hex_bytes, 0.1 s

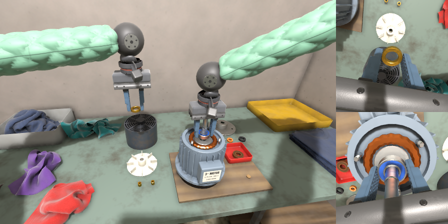R 129 362 473, 0 100 0, -99 0 -14, 45. L -111 264 491, 0 100 0, -99 0 -14, 33. Camera 567, 0 50 86, 100 0 0

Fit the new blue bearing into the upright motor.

801800800800800800773800800800800800800FFF
